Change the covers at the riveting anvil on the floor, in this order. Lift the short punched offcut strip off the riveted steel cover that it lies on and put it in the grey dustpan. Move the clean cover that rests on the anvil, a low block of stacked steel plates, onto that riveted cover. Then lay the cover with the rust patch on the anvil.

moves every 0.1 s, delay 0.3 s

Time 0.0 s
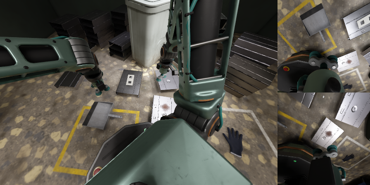C556 R537614356500600499577501564040e523494317 L451603322500600500577500564040e425513261

hold
R500503500 L500503500
R500509500e500509500 L500509500e500509500
R500516500e500517498 L500516500e500517499
R500518500e500519497 L500518500e500519499
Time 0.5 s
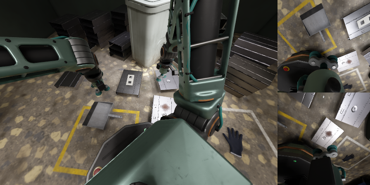C556 R537614356500600499577500564040e523494317 L451604322500600500577500564040e426513261

R500512500e500513499 L500512500e500513499
R500506500e500506500
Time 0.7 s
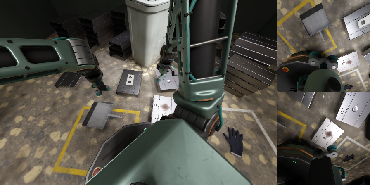C556 R537615356500600499577501564040e523493318 L451604322500600500577500564040e425512261

R500501500 L500501500
hold
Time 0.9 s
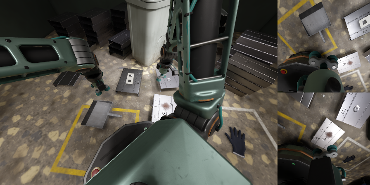C556 R537614356500600499577501564040e523493317 L451604322500600499577500564040e426512261

hold
hold
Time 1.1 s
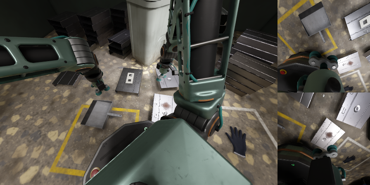C556 R537614356500600499577501564040e523494317 L451603322500600500577500564040e426513261

R495504505500498500500 L492500494
R488508511500496500500 L483500488
R482512518500493500500 L475500483
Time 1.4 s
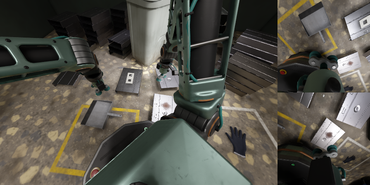C556 R537614356500600499577501564040e523494317 L451603322500600500577500564040e426513261

R478515523500491500500 L469500478
R473518528500490500500 L461500473
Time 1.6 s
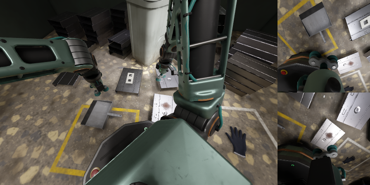C556 R535615357500600499576501565040e523495318 L448603321500600500577500564040e424512260

R469520531501489500500 L457500470
R467522532501488500500 L455500468
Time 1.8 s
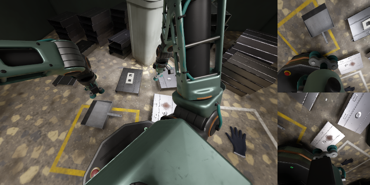C556 R531618362500600499572501570040e521497321 L443603317500600500577500564040e420511257

R466523533501487500500 L454500468
R466523534501487501500 L454499468
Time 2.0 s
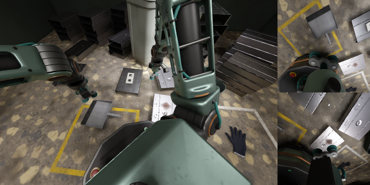C556 R525622368501600498566501575040e518502326 L434603310500600500577500564040e414509252

R467522534501487501500 L454500468e474499466
R467522534501488500500 L454500468e475501466
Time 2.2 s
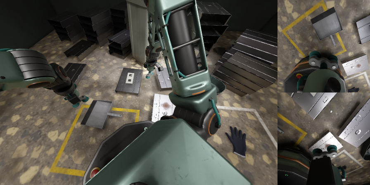C556 R517627375501600499559501581040e514507331 L424604303500600500577500564040e408508245

R467522534501488500500 L454500467
R467522534501487501500 L455500468
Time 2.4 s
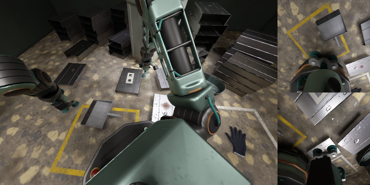C556 R510632382500600499551501586040e510513336 L415603296500600500577500564040e402507237

R466523534501487501500 L454500468
R466523534501487500500 L454500468
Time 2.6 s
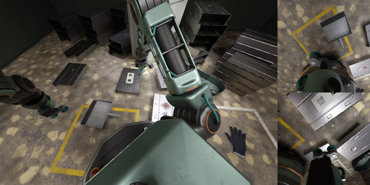C556 R503637389501600499543501590040e507520340 L405603289500600500577500564040e396507229

R467523533501487500500 L456499469
R469526532501488500500 L461499473
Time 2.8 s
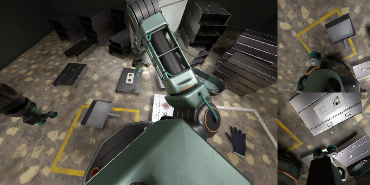C556 R496642397500600499534501594040e505528344 L395603282501600500577500564040e392507222

R471530529501489501500 L467500477
R478537522501492501500 L475500483e493504484
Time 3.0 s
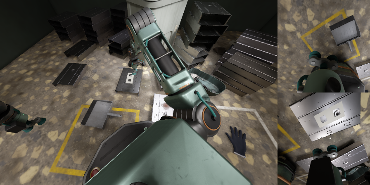C556 R488647404501600499525501597040e502537348 L385603275501600500577500564040e389507214

R486543515501495501500 L482500488
R492543509501497500500 L490500493
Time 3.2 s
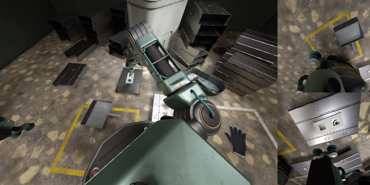C556 R482653410501600499517501599040e501547351 L377603269501600500577499564040e387508208

R497537504
R499528501
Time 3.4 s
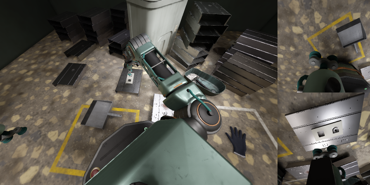C556 R478662415500600499512501599040e502559354 L372603266501600500577499564040e386509205

R500520500
R500510500
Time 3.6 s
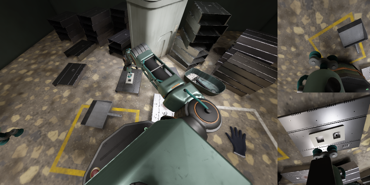C556 R476670416501600499510501599040e502571355 L370603265500600500577500564040e385510203

hold
hold
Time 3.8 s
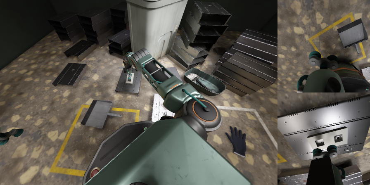C556 R476676416501600500510500599040e503578355 L370603265500600500577500564040e385509203

R500500500
R500501500500500500460
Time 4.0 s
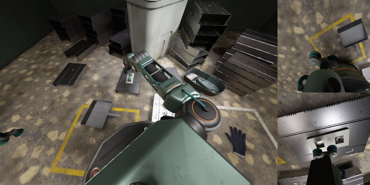C556 R476678416500600500510500599040e504580355 L370603265500600500577500564040e385509204

R503507499
R506513497500501500500
R504517497
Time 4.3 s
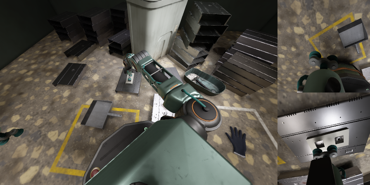C556 R476678416500600500510500599040e504580355 L370603265500600500577500564040e385509204

R501516499
R500514500
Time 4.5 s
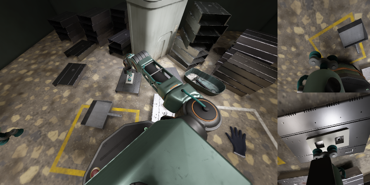C556 R477679416500600500510500599000e504581356 L370603265500600500577500564040e385509204

R501510500
R501506500
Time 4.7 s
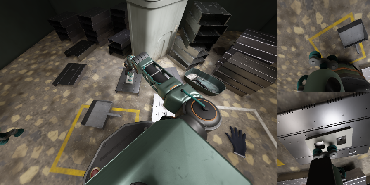C556 R478682415500600500511500599000e504584355 L370603265500600500577500564040e385509204

hold
hold
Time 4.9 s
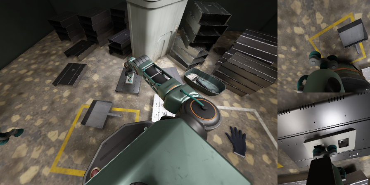C556 R478685415500600500511500599000e505588355 L370603265500600500577500564040e385509204

R501496500
R501486499
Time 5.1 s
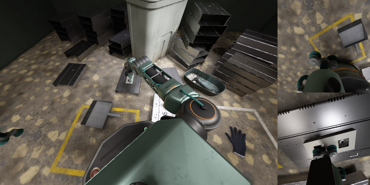C556 R478686416500600500511500599000e505588355 L370603265500600500577500564040e385510204

R499471498
R496462496
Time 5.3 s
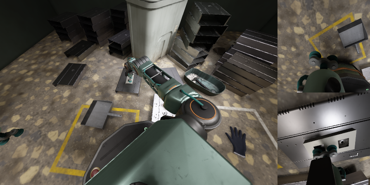C556 R478686416500600500511500599000e505588355 L370603265500600500577500564040e385510204

R488461485
R480466473499501500500
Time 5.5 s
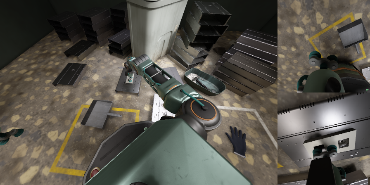C556 R478683415500600500511500599000e504584355 L370603265500600499577500564040e385509204

R473479463
R469492457499501500500
